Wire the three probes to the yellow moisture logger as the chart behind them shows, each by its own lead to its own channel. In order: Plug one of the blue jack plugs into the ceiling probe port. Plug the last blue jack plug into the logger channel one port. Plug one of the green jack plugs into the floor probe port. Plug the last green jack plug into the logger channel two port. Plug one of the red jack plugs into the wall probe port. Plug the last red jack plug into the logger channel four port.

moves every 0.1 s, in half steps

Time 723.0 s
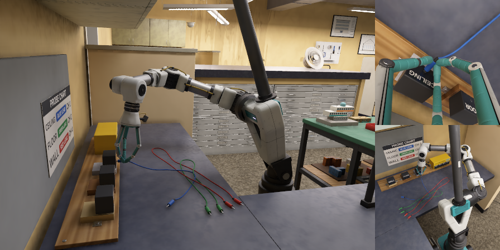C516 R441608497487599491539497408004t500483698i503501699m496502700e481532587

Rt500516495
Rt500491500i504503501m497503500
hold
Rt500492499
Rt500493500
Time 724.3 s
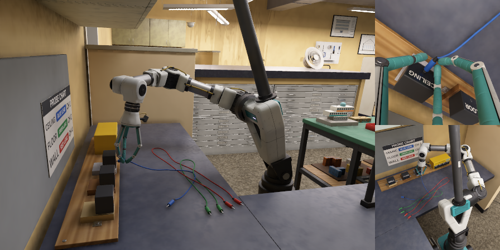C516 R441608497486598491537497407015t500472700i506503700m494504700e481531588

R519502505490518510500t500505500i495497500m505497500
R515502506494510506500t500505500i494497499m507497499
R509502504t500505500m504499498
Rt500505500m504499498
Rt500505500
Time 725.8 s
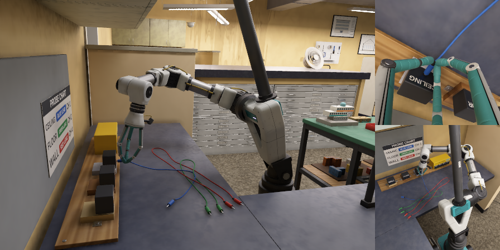C516 R442608497480597488530494405002t500485698i502499700m495502700e482531592

R478496494i468483482
R478496494
R483496494
hold
hold
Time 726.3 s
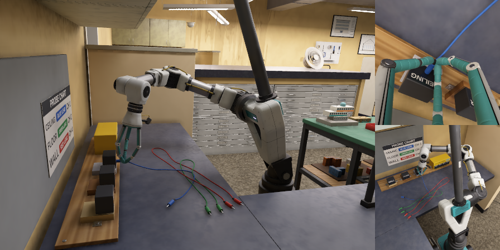C516 R441608497481597488529494405002t500485698i504500701m498502700e481531590

hold
R494498497
R502498499
R505500502
R508500502
hold
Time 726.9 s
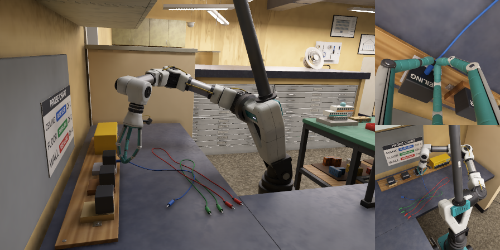C516 R441608497480597488529494405001t500486698i503500700m497502700e481531591

hold
Rt500519493i469484483m528484484
Rt500522492i467483481m530483482
hold
Rt500491500i495499496m500501498
Rt500493499i505505499m496503499
Rt500493499
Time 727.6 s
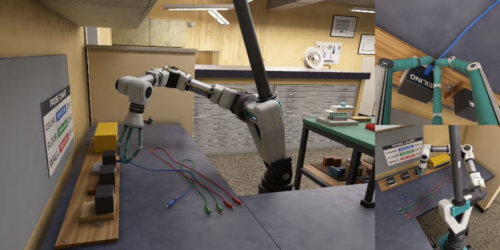C516 R442608497480597487530494405007t500480698i502501699m493503700e482531592

Rt500494501
Rt500497502i504501501
hold
hold
Rt500501500
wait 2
R514478501
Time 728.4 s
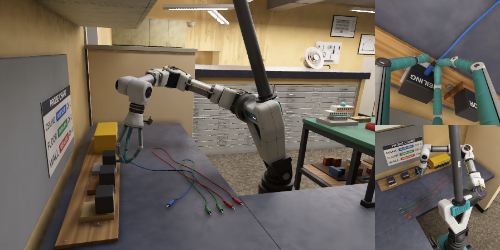C516 R442609497480597487530494405013t500476699i505504699m492505699e482531592

R531460506500498500500
R561450512502490499500
R586456511502482499500
R601474488502470499500t500499500
R600488458503464498500e500490479
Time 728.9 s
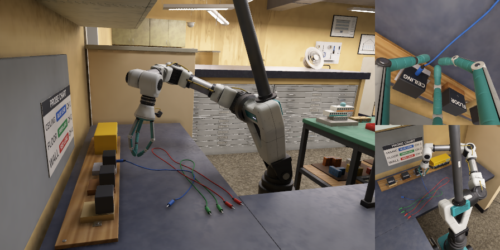C516 R455601498481597486539494408014t500476699i507504699m492505699e484526596

R589504425503460498500e490498441
R577512407503460498500e487504423
R569516398503458498500
R566516397503458498500
R566516397502458499500
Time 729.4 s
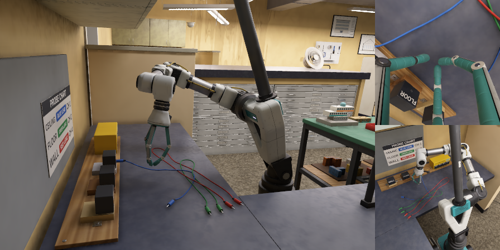C516 R473603479487598484566496425015t500476699i507504699m492505699e482526579

R566516397502460499500
R565516398502460499500
R566518397502460499500
R565522398502460499500
R563526403500462500500
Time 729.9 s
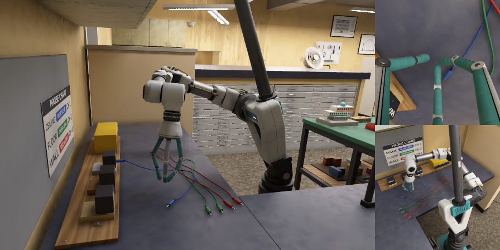C516 R486607458493598483584497446015t500476699i507504699m492505699e482531556

R553526418500470500500
R541524438499482503500
R525516463498492501500
R514508483
hold
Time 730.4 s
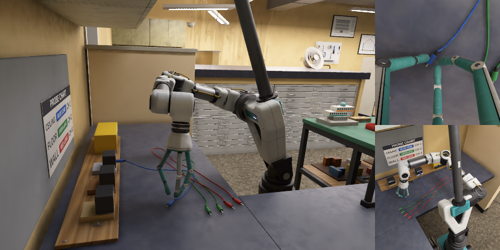C516 R495612443496598482592497462015t500476699i507504699m492505699e485535543

hold
hold
R501514502501498502500
R501528502
R501538502
R502532499
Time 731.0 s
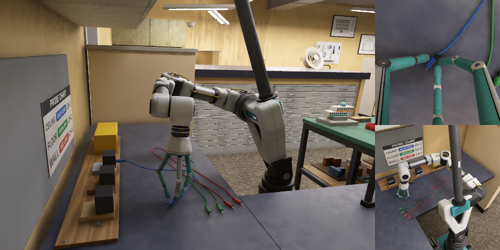C516 R495616443496598483593498463015t500476699i507504699m492505699e484537543

R502520499
hold
R502504499t500500501i502501501
Ri503501502
Ri504502502
Rt500502500i499499500m502499500
Rt500505500i496498500m504498500
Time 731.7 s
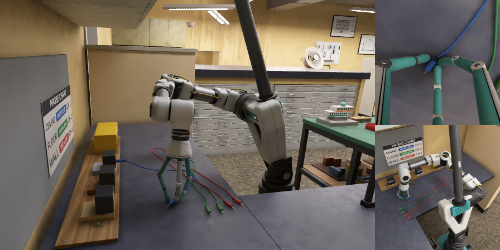C516 R495619443495598482593498462014t500476700i506504699m493504699e484538543

hold
R502506499t500505500i497498500m504498500
Rt500505500m504498500
R502508499t500505500
R502510499t500504499i494496498m507496497
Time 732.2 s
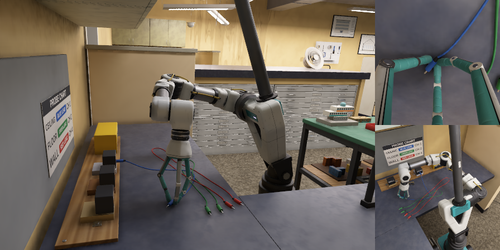C516 R495619443495598482593498462008t500481700i504503700m494503701e484538543

Rt500513495i482489491m519489490
Rt500523491i471483484m530483483
Rt500525490i469482482m533482481
hold
hold
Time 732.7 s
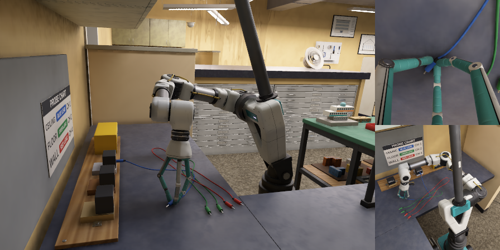C516 R495619443495598482593498462003t500484698i503501698m496502699e484538543

R503486501
R500464504e502480508
R490442526502504499500t500519493i474485485m529484484
R480434555500508500500t500515496i479488490m523487488
R466448583500516500500
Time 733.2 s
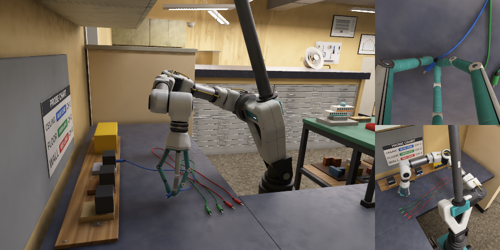C516 R493611447495598483592498461004t500484698i503502698m495502700e484533548

R458468601500520500500t500515495i479488489
R453482609502524499500
R452488611502524499500
R453490609502524499500
R453490609502524499500
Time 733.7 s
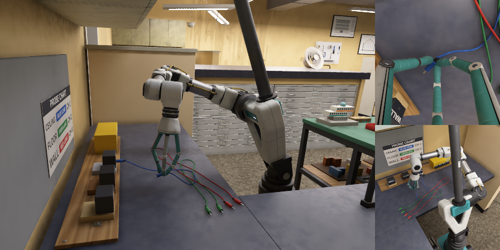C516 R484607469493598483585497447004t500484698i503502699m495502700e481529572

R453490609502524499500
R453490609502524499500e509496607
R454490610500524500500e515496606
R453490609501524502500e519502604
R453488609503524501500
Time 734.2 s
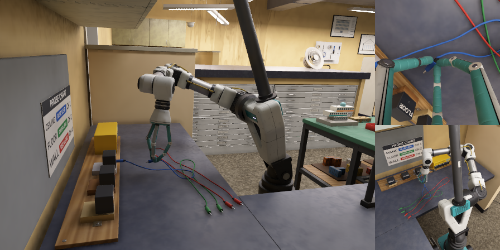C516 R472605496490598485572497431004t500484698i503502699m495502700e483528596

R453490609502524499500
R453490609502524499500
R454490610502524499500
R453488609503524501500
R453488609502524499500e537512580
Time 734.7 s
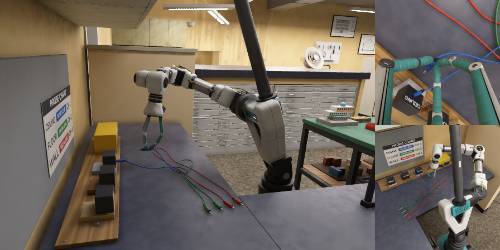C516 R462603519488598487559497419004t500484698i503502699m495502700e490531618

R453488609500524500500e542512580
R452490607500524500500
R445496604503524501500
R437506592503524501500
R426524564503520501500
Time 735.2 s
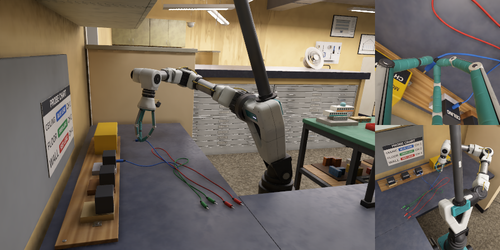C516 R448602546486598490541497409004t500484698i503502699m495502700e499535633

R422540532501516502500
R429544505501510502500
R446538493
R470520491501502502500
R488508495e493504492
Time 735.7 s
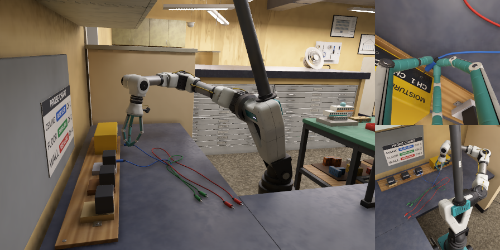C516 R435610550485598491534497406004t500484698i503502699m495502700e496539630

Re499498498
hold
hold
R495502496500494504500
R488504491499490507500
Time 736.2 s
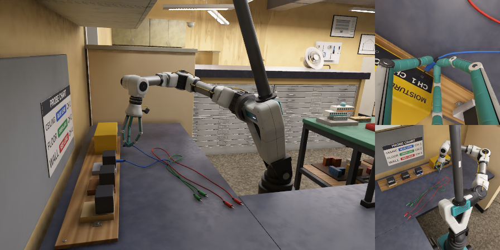C516 R433611550484598492535498406004t500484698i503502699m495502700e496538630

R486504492
R490500494499496503500
R494498497
R496496497
R495498496
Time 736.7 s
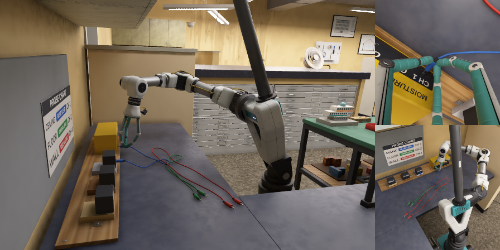C516 R430611549482598490538498408004t500484698i503502699m495502700e495539629

R496496497
R496496497
hold
R499498498t500517495i477487488m525486487
Rt500519493i474485486m528485485
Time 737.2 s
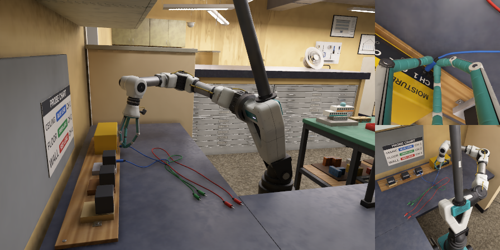C516 R430611548482598490538498408004t500484698i503502699m496502700e494539628

Rt500522492i471483483m531483482
Rt500523491i469482482m532482481
R496496497
R492496498
R491496496499500503500t500522492
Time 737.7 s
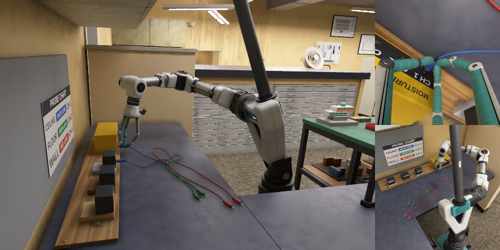C516 R429611548482598490538498408003t500485697i503502699m496502699e494539628

R494496497498500505500
R501498497498500505500
R504498500498500505500
R506498499498500505500
hold
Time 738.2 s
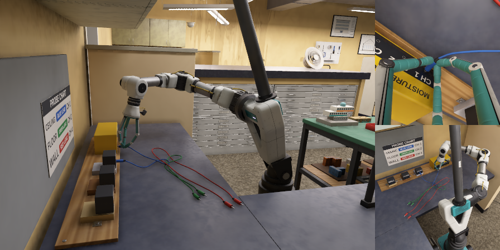C516 R429612548479597490538498408003t500485697i503502698m496502700e495539629

Rt500515495i478487488m524487487
Rt500514496i479487489m523487488
hold
Rt500491500i505502501m497502500
Rt500493499
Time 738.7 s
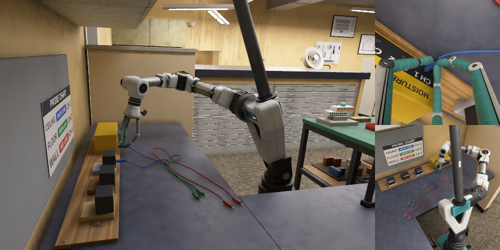C516 R429611548478597489539498408005t500482698i503502699m495502700e495539630

Rt500494498
Rt500493500
Rt500495502
hold
hold
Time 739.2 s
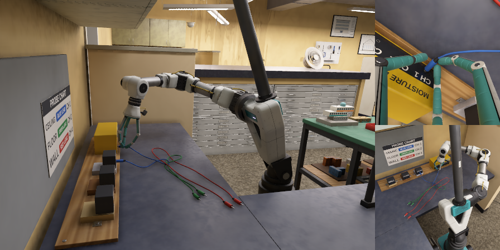C516 R429611548478597489538498408018t500472699i507504699m492504700e495539630

Rt500500501
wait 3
R507498501495510496500t500503500i497499500m503499500
R512500500492518493500t500505500i496498500m505498500
R515500503493516495500t500505500i496498500
R513500502t500505500i495498500m505497500
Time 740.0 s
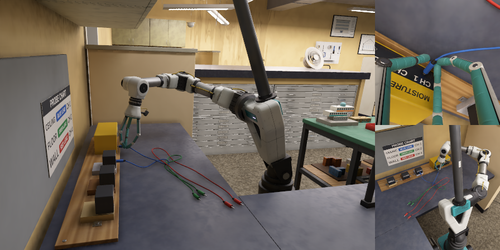C516 R430612548480597487531494405011t500476700i505503700m495503700e496540631

R508500502t500505500i495497500m506497499
Rt500505500i494497500m507497499
R503498501t500505500i495498499
R503498501t500505500
Rt500503499i491496496m510496496
R502498499t500509497i484492493m517491492
